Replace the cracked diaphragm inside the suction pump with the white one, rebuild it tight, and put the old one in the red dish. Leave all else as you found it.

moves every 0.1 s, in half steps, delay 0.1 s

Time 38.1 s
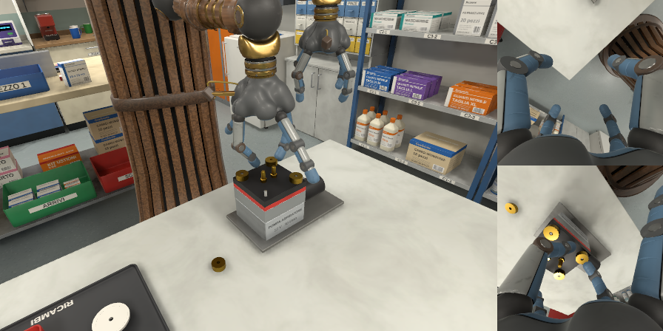C532 R503583397501600500581499559033t500476679i644500660m498528680r354500658e445508484 L547568461500600500419500441136t500578679i578500679m500422679r423500679e534500564

R539500504m503496499
R531502472
R510502469m502500500
R495498483
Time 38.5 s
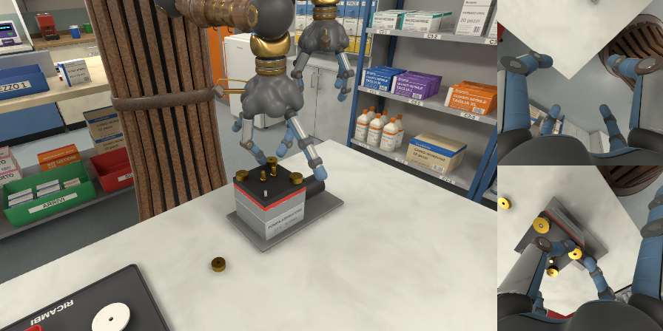C532 R509584395499600500581500559032t500473679i644500660m500525679r354500658e448505480 L547569460500600500419500442136t500578679i578500679m500422679r423500679e534500564

R490496495
Rt500501500
hold
hold
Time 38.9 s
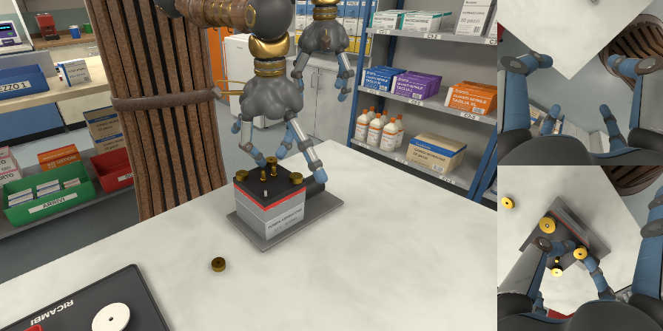C532 R508583395500600500581500559030t500475679i644500660m500525679r354500658e448505479 L547568461500600500419500442136t500578679i578500679m500422679r423500679e534500564

R497500500
hold
hold
R496500501
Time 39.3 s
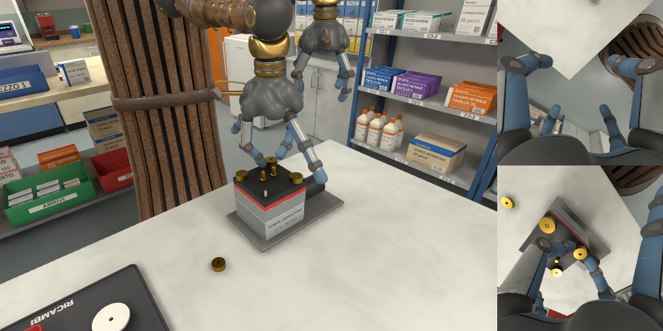C532 R508584394500600500581500559030t500475679i644500660m500525679r354500658e448506479 L547569460500600500419500442136t500578679i578500679m500422679r423500679e534500564

hold
R499498501
hold
hold
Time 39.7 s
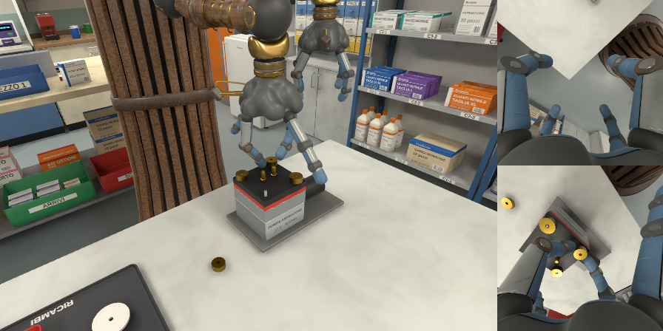C532 R508584394500600500581500559030t500475679i644500660m500525679r354500658e448506479 L547568461500600500419500442136t500578679i578500679m500422679r423500679e534500564

R502498476e515488478
R500498459e520484465
R469498499e491508508
R446498550e462530559
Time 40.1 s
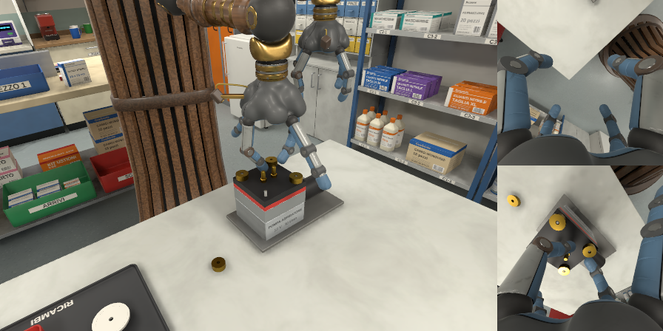C532 R507584390500600501581499559032t500475679i644500660m496527679r354500658e449505477 L547569460500600500419500442136t500578679i578500679m500422679r423500679e534500564

R476500568e472518558
R522502550m507492497e502494520
R561500498m503496498e537468466
R566500448m501499500
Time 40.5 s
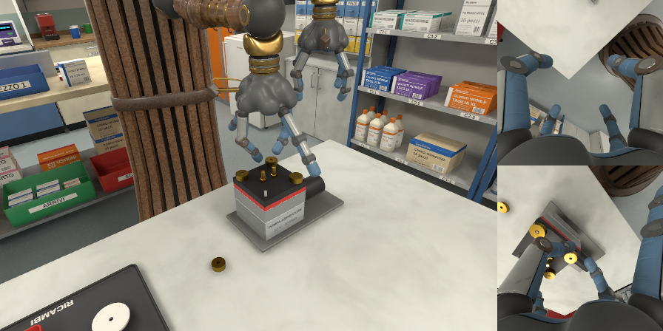C532 R509584399500600500581500559034t500471680i644500660m499525678r354500658e448505482 L547568461501600500419500442136t500578679i578500679m500422679r423500679e534500564

R527498435
R478498458t500508497
R434500511e470528538
R430496559t500501500e456536573
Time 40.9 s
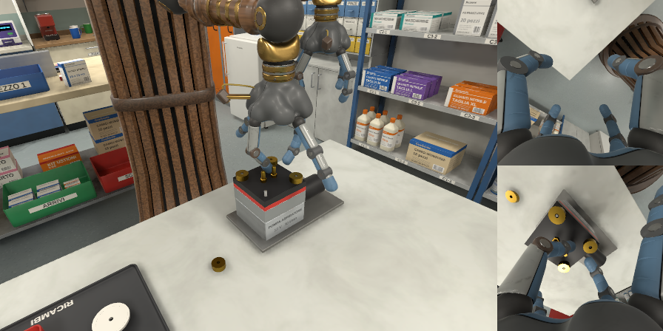C532 R508584390500600501581500559031t500475679i644500660m499526679r354500658e449505477 L548569460500600500419500442136t500578679i578500679m500422679r423500679e534500564

R469494567t500499500e471520557
R515498540t500499500m505494497e501494516
R556500487m501498499e536470462
R565502443e550460424
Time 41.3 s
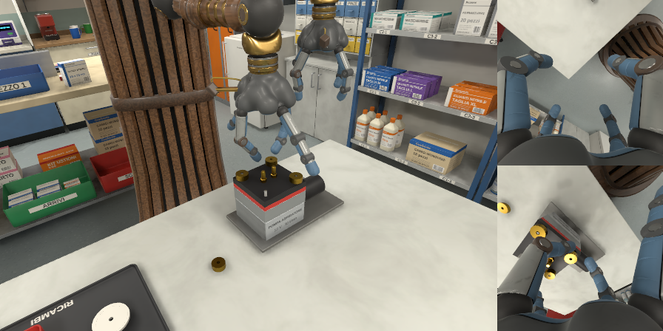C532 R507583400500600500581500559031t500475679i644500660m501525679r354500658e446507485 L547568461501600500419500441136t500578679i578500679m500422679r423500679e534500564

R527502437m499500500e531476439
R480500464t500506498e501502480
R438498516t500502500e470528538
R431494561e455536572
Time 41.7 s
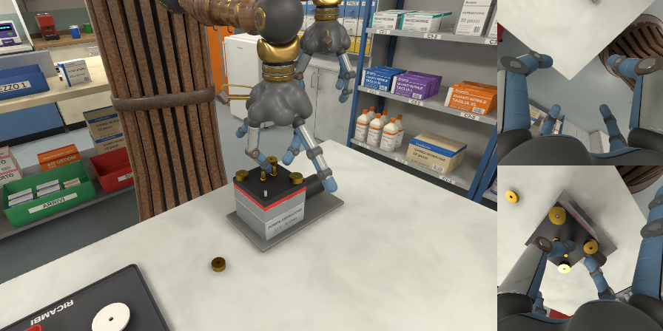C532 R510584389499600501581500559031t500475679i644500660m500525679r354500658e451503474 L548569460500600500419500442136t500578679i578500679m500422679r423500679e534500564

R469496564t500499500e471520554
R513500537m505494498e501496516
R535502500
R530504470
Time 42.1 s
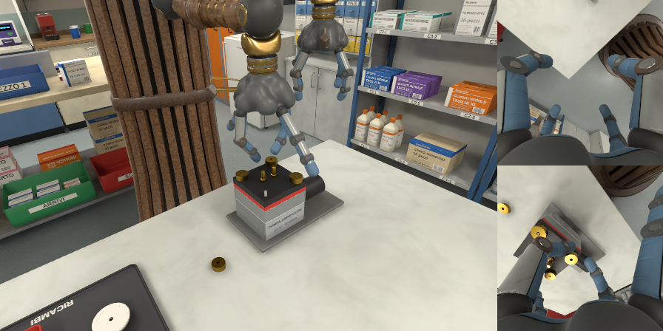C532 R506584400500600500581500559031t500475679i644500660m500526679r354500658e446507485 L547568461501600500419500441136t500578679i578500679m500422679r423500679e534500564

R510504469
R494502484
R489500497t500502500
Rt500501500
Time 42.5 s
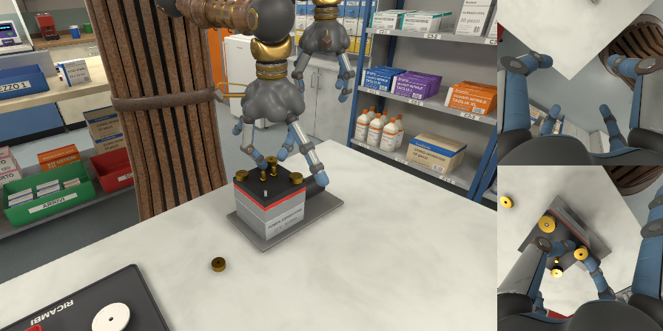C532 R508585394500600500581500559031t500474679i644500660m500525679r354500658e448505479 L547569460500600500419500442136t500578679i578500679m500422679r423500679e534500564

hold
hold
hold
hold
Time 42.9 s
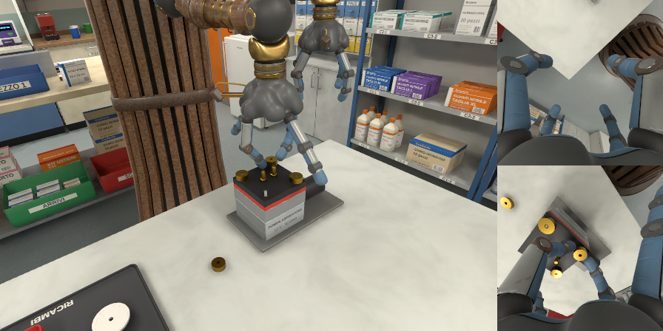C532 R508585394500600500581500559030t500475679i644500660m500525679r354500658e448505479 L547568461500600500419500442136t500578679i578500679m500422679r423500679e534500564

Rt500505500i502500498m500495500
hold
Rt500505500m500495500
Rt500501499m500498499
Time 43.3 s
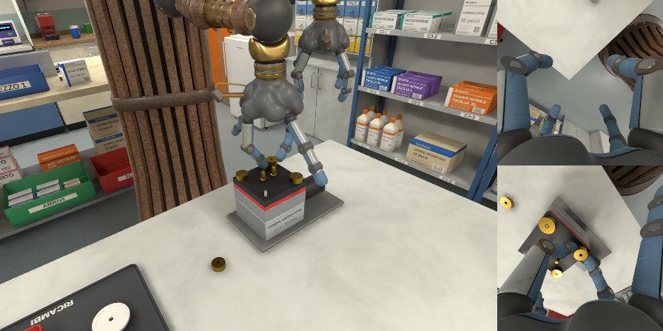C532 R508585394500600500581500559024t500479680i643500660m500522680r354500658e448505479 L547568461500600500419500442136t500578679i578500679m500422679r423500679e534500564

Rt500505497i502500498m500493496r502500502
Rt500508495i498500502m500487493r508500506
Rt500511495i494500505m500485492
Rt500510495i492500506r508500506
R497496503500492500500i492500506r508500506
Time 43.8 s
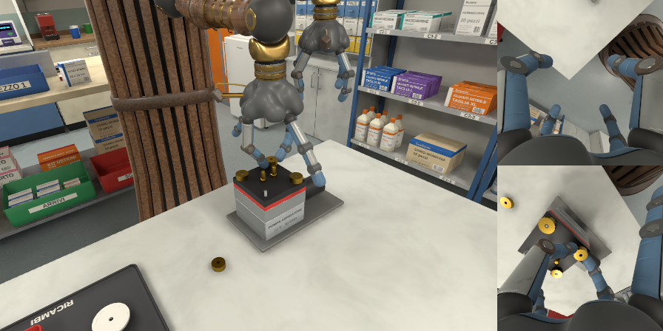C532 R508585394500600500581500559021t500480678i639500664m500521679r362500663e448505479 L547569461500600500419500442136t500578679i578500679m500422679r423500679e534500564

R497496503500478500500i493500505r508500505
R497494503500468500500i493500505m501485492r508500505e496506496
R497492503500464500500i494500504r508500505
R499492501499470499500i497500502m504485492r508500505
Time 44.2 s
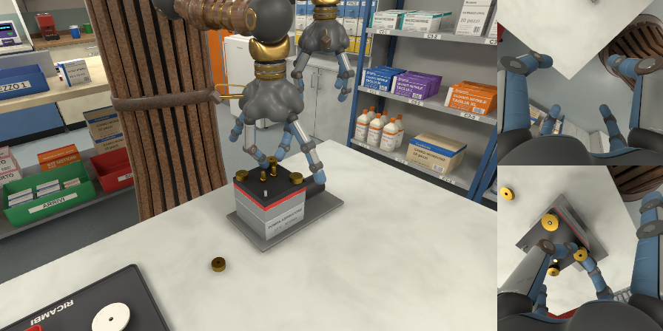C532 R508585394500600500569500572021t500480678i630500670m498521678r371500670e447507478 L547569461500600500419500442136t500578679i578500679m500422679r423500679e534500564

R496494501r508500504
R496494501i499500500m502486493r509500504
R499490501r507500504
R499484501i498500501
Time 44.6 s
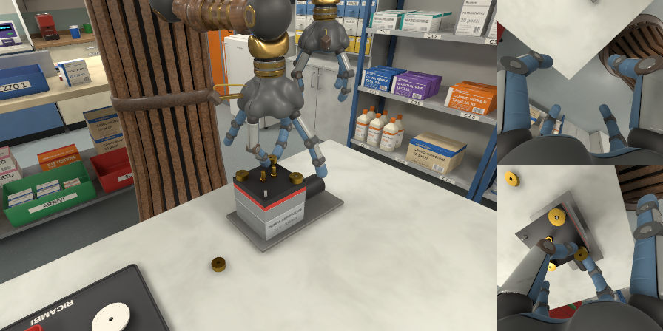C532 R508584394500600500562500579021t500480678i627500672m500521678r380500674e446508478 L547568461500600500419500442136t500578679i578500679m500422679r423500679e534500564

R497476503i495500502
R497470503e511486503
R497466500t500508496i495500502m500488494r501500500e514484503
R486470494501502501500t500505498i494500503m500492497
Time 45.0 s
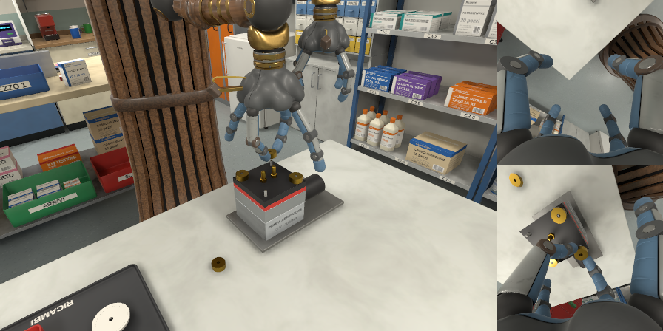C532 R508578394501600500562500579021t500480678i621500674m501521678r384500677e448506480 L547568461500600500419500442136t500578679i578500679m500422679r423500679e534500564

R468482480501506501500t500504498i497500501m500494497r497500498
R449490465500510500500i501500500r495500497
R431496455500510500500i504500498r494500497e491512484
R422498447500510500500i504500498r495500498e491512481
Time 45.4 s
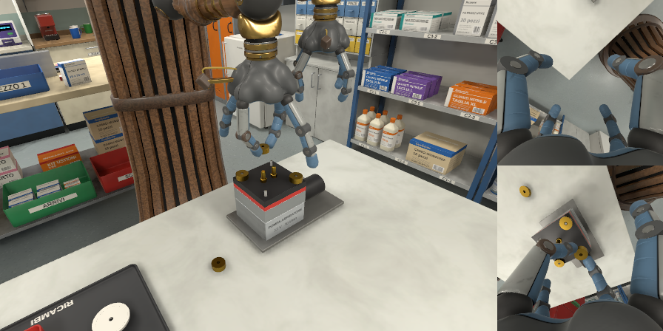C532 R500575388500600500566500575022t500480679i619500676m501521679r381500675e446508477 L547569461500600500419500442136t500578679i578500679m500422679r423500679e534500564

R419498444500510500500e491512476
R420506446500512500500e488514473
R423522449500512500500i502500499m499493497e484516471
R432544456499510501500e480520472
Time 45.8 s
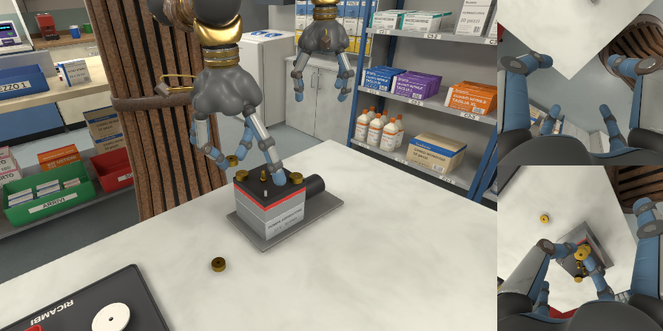C532 R483576376500600500572499570022t500480679i622500674m501521679r377500674e443511472 L547568461500600500419500442136t500578679i578500679m500422679r423500679e534500564

R449566465499510501500e480520475
R459580473499510501500m501492496e478520476
R463584477500510500500t500505497i499500501r501500500e477520478
R467586482499510499500t500506497i496500502m501490495r503500502e478518476
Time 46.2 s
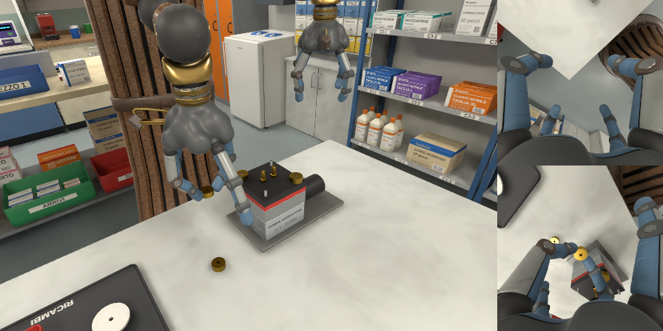C532 R474589369500600500576500565022t500480679i623500673m500521679r377500674e440515467 L547568461500600500419500442136t500578679i578500679m500422679r423500679e534500564

R472584485499510499500t500507496i495500502m500489494r505500502e481516479
R479574489499508499500t500508496i496500502m500487494r505500502e484512480
R486562494t500509495i496500501m500486493e487510482
R493544498t500510495i497500501r502500501
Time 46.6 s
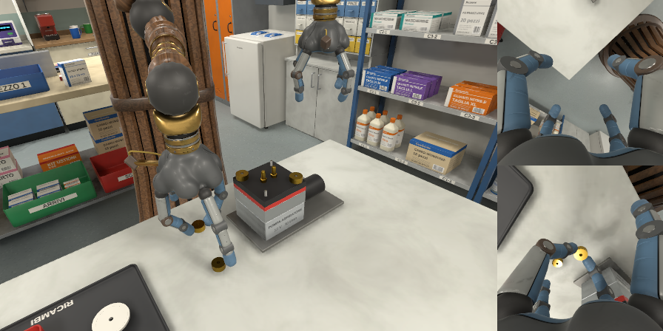C532 R468609365500600501581500559021t500480678i619500676m500521678r383500676e435518461 L547568461500600500419500442136t500578679i578500679m500422679r423500679e534500564

R499526501
R499512501
hold
hold
